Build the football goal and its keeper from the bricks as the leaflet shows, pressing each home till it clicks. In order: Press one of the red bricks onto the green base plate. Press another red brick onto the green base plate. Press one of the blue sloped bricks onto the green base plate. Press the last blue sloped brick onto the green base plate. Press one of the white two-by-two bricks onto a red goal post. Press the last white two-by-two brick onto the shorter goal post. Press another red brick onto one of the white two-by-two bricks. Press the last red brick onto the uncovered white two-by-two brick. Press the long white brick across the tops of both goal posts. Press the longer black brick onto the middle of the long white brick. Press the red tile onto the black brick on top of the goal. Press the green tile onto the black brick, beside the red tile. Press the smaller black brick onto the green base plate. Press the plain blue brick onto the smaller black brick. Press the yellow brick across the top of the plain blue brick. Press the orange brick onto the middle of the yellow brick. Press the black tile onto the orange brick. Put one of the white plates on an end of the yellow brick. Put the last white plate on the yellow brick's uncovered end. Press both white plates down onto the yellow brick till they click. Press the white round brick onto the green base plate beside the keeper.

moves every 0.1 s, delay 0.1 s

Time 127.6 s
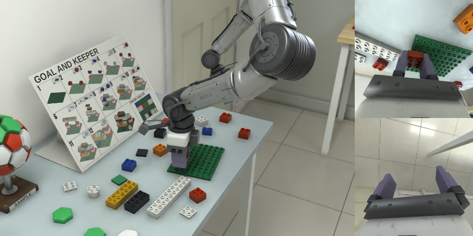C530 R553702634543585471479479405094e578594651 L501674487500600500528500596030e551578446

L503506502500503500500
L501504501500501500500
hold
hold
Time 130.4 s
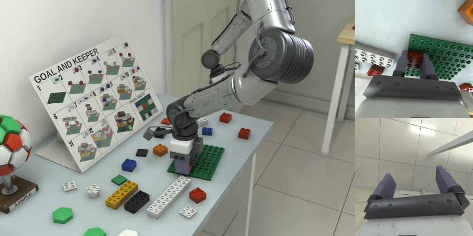C530 R553702634543585471479479405094e578594651 L503680488500600500534500594030e551581448

hold
hold
L500499500
L500495500
L500490500500501500506
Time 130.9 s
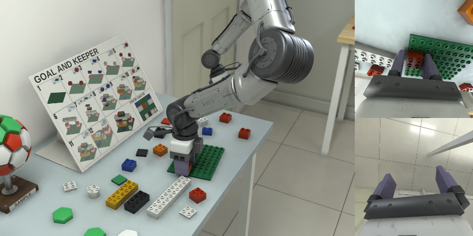C530 R553702634543585471479479405094e578594651 L503680488500600500534500594041e551581448

L501483498500503500500
L501478495500506500500
L503479488500511500500
L505484481500514500500
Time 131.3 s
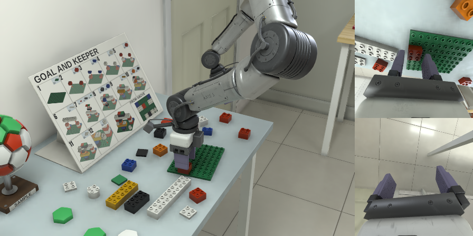C530 R553702634543585471479479405094e578594651 L504673487500600500538500592041e551576445

L509492472500516500500
L510500465500517500500
L511505461500518500500
L511506462500517500500
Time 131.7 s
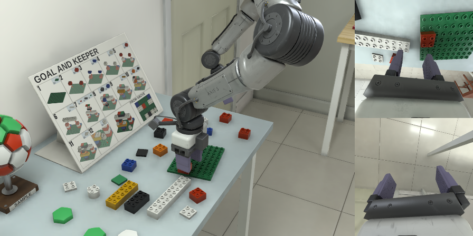C530 R553702634543585471479479405094e578594651 L507669476500600500558500581047e551565439

L509507467500515500500
L507508474500512500500
L505508485500508500500
L503506492500505500500
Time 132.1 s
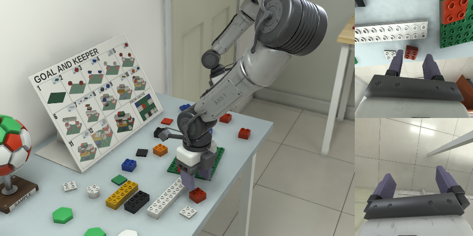C530 R553702634543585471479479405094e578594651 L510672462500600500575500566047e550559436

L501504497
hold
hold
hold
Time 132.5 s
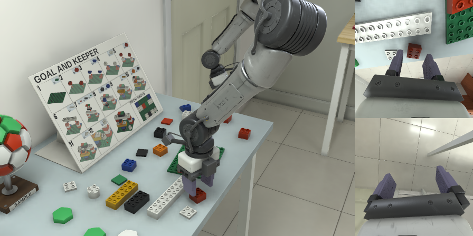C530 R553702634543585471479479405094e578594651 L511674460500600500578500563047e550560436

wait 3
L500509500
L499517501
L499518501
L500513500
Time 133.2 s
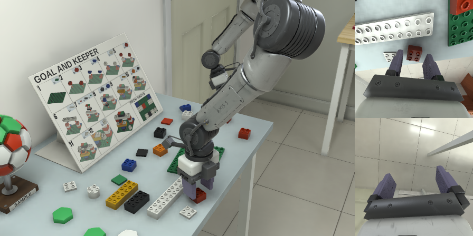C530 R553702634543585471479479405094e578594651 L511678460500600500578500563047e550563438

hold
L500502500
hold
L500500500500500500460
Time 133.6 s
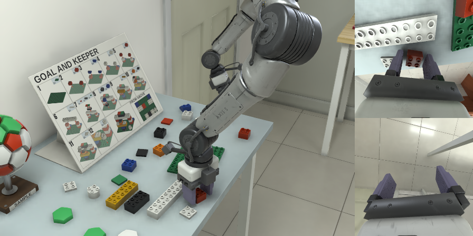C530 R553702634543585471479479405094e578594651 L511681460500600500578500563047e550566439

L500500500500500500460
L500500500500500500460
L500500500500500500460
L500500500500500500465
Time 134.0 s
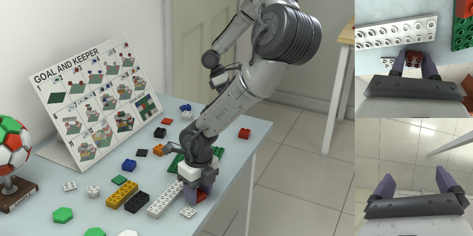C530 R553702634543585471479479405094e578594651 L511681460500600500578500563035e550566439

hold
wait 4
L500496500500501500500
L500491501
L500485503500504500500
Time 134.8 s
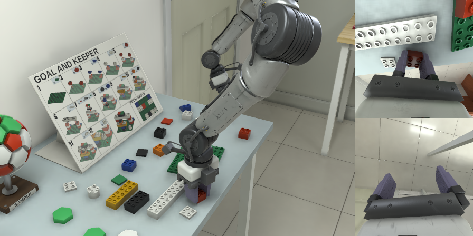C530 R553702634543585471479479405094e578594651 L511681460500600500578500562030e550565439

L501481506500507500500
L501482515500511500500
L501485523500514500500
L501491532500516500500
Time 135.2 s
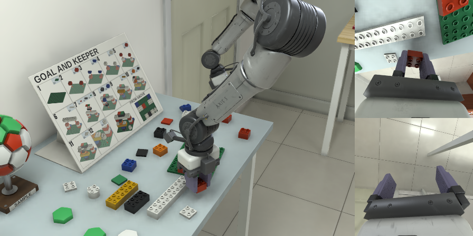C530 R553702634543585471479479405094e578594651 L511673463500600500584500554030e550560437

L502495537500517500500
L502498540500518500500
L502498541500518500500
L501498541500517500500
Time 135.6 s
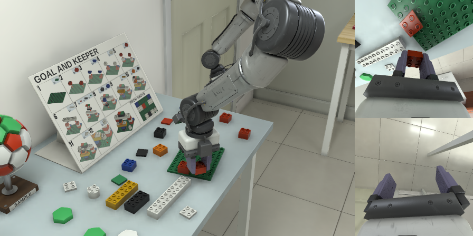C530 R553702634543585471479479405094e578594651 L512671478500600500595500532030e550564438

L502498540500517500500
L502498540500517500500
L502498540500518500500
L502498540500518500500
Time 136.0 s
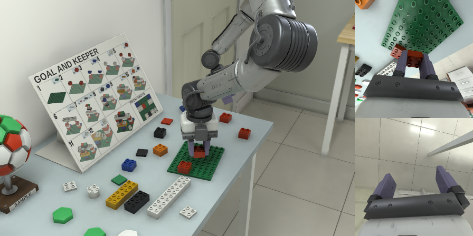C530 R553702634543585471479479405094e578594651 L513670495500600500600500507030e549573442

L502499539500517500500e491523514
L502502536501516500500
L501507530500516500500
L501512521500513500500
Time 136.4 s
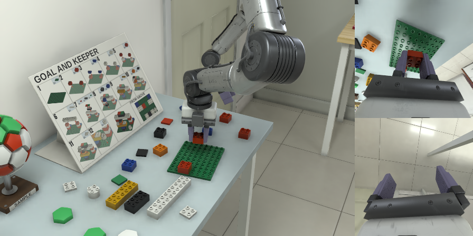C530 R553702634543585471479479405094e578594651 L514670511500600500598500481030e546582448

L501515513500509500500
L500514506500506500500
L500511501
hold
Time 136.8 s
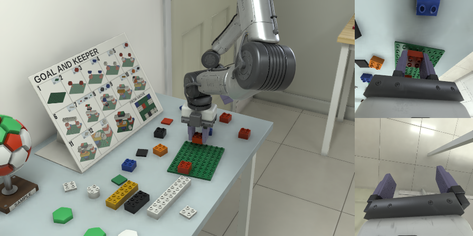C530 R553702634543585471479479405094e578594651 L515675518500600500594500466030e544588453

hold
L500500500
hold
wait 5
L500502500
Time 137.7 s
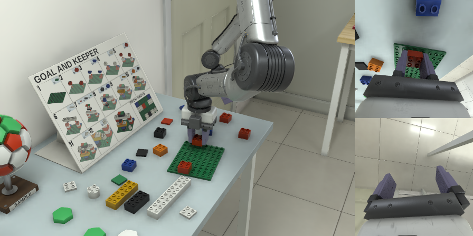C530 R553702634543585471479479405094e578594651 L514677518500600500594500466030e544589454

L500505500
L500506500
L500505500
L500505500
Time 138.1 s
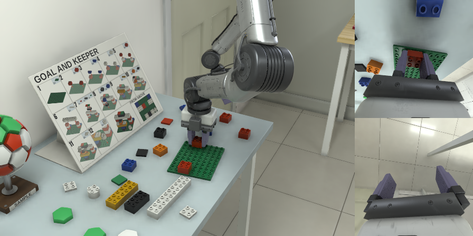C530 R553702634543585471479479405094e578594651 L514678518500600500594500466030e544590454

L500507500
L500509500
L500510500
L500509500
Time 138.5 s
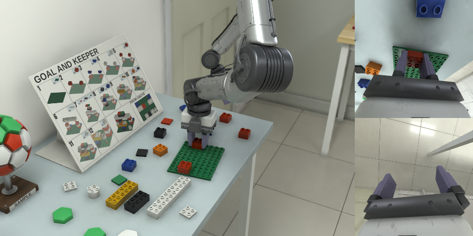C530 R553702634543585471479479405094e578594651 L514680518500600500594500466030e544590455

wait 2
L500505500
L500501500500500500511
L500500500
hold
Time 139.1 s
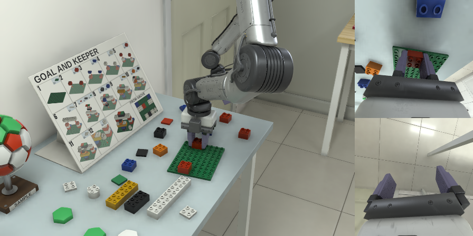C530 R553702634543585471479479405094e578595651 L514680518500600500594500466030e544590455

hold
hold
hold
L500499500
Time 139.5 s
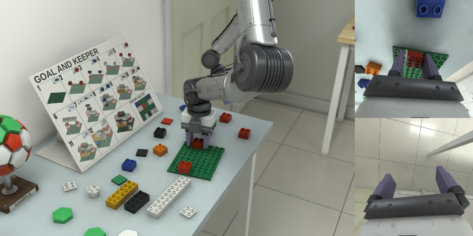C530 R553702634543585471479479405094e578594651 L514680518500600500594500466041e544590455

L500496500
L500491500500500500506
L501485503500499500500
L503481507500497500500
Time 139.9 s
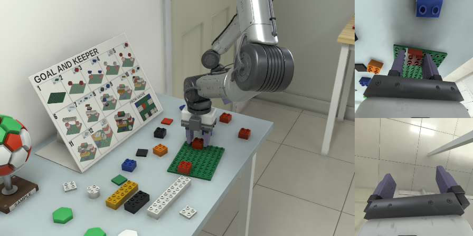C530 R553702634543585471479479405094e578594651 L514677518500600500594500466041e544590454

L506483516500496500500
L509488526500495500500
L513496536500495500500
L514502540500495500500
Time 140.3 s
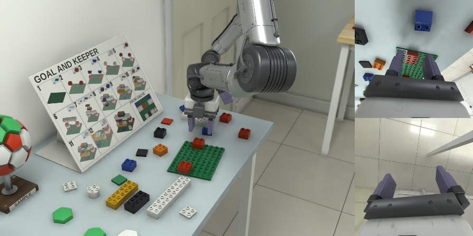C530 R553702634543585471479479405094e578594651 L517671526500600500596500472047e546591456

L513505536500495500500
L510507528500496500500
L507507517500497500500
L503506509
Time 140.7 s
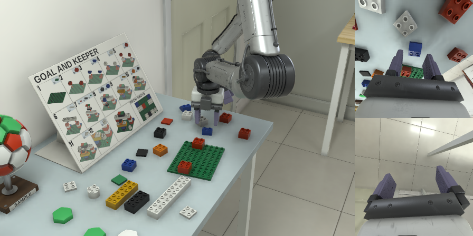C530 R553702634543585471479479405094e578594651 L523673540500600500598500478047e549600466

L502503503
hold
hold
hold
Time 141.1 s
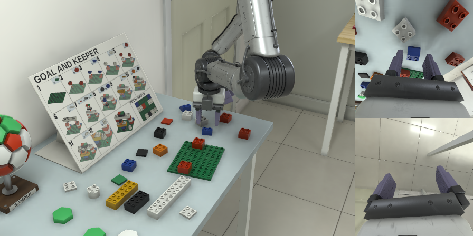C530 R553702634543585471479479405094e578594651 L523674541500600500598500479047e550601469

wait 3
L499509500500499500500
L499518499500498500500
L500518500
L501513500
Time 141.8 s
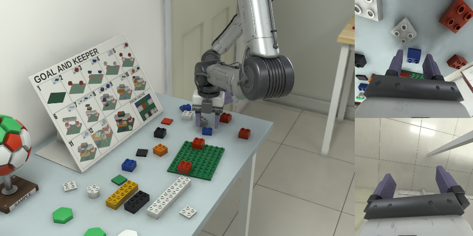C530 R553702634543585471479479405094e578594651 L523678541500600500598500480047e549602470

L500507500
hold
hold
L500500500500500500460
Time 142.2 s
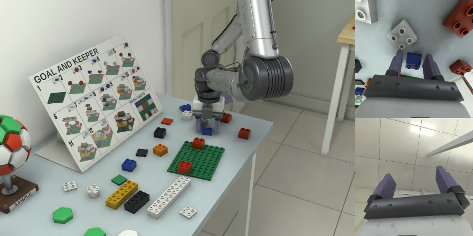C530 R553702634543585471479479405094e578594651 L523681541500600500598500481047e549603471

L500500500500500500460
L500500500500500500460
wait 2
L500500500500500500461
hold
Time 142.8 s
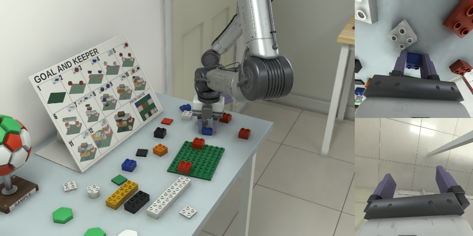C530 R553702634543585471479479405094e578594651 L523681541500600500598500481031e549603471

hold
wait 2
L500496500
L500490500
L500483499500499500500
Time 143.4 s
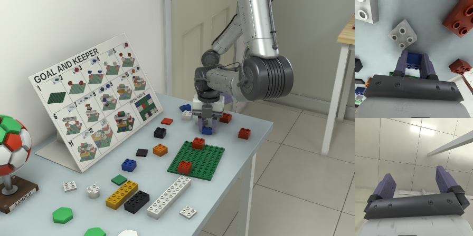C530 R553702634543585471479479405094e578594651 L523680541500600500598500481030e549603471

L499478497500497500500
L496478492500494500500
L493482487500491500500
L490490483500487499500
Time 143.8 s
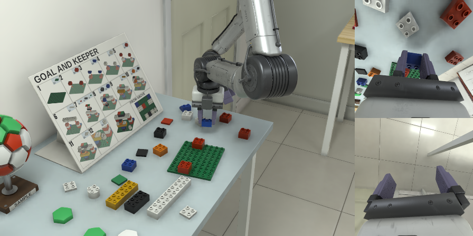C530 R553702634543585471479479405094e578594651 L522671539500600500599500487030e550600467

L487496479500483500500
L486499477500481500500
L487500476500481500500
L487501476500481500500
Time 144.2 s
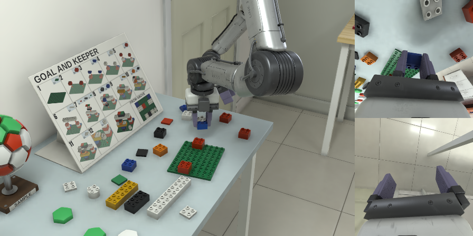C530 R553702634543585471479479405094e578594651 L517669530500600500599500512030e552596462

L486501476500480500500
L486501476500480500500
L486501476500481500500
L486501476499481500500
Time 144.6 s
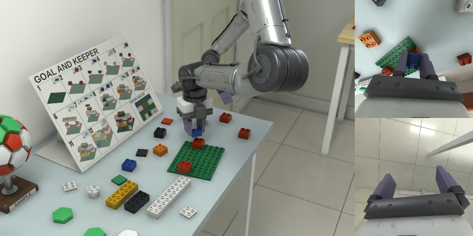C530 R553702634543585471479479405094e578594651 L511670520500600500592500540030e553592458

L486500476499481500500
L486500477500481500500
L486500476500481501500
L486501476500481501500
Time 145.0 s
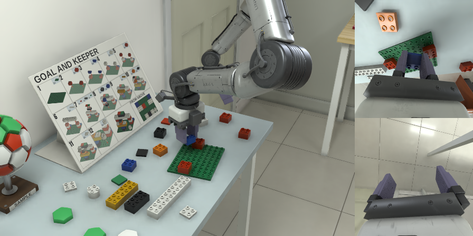C530 R553702634543585471479479405094e578594651 L505670510500600500577500564030e553589455

L487501476500481500500
L487501476500481500500
L487501476500481500500
L487502478500482500500
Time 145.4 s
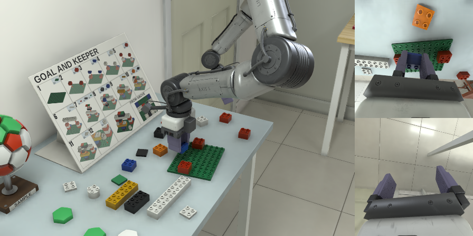C530 R553702634543585471479479405094e578594651 L499670500500600500556500583030e554586453

L488505480500484500500
L491509485500488500500
L494512490500492500500
L497512496500496500500
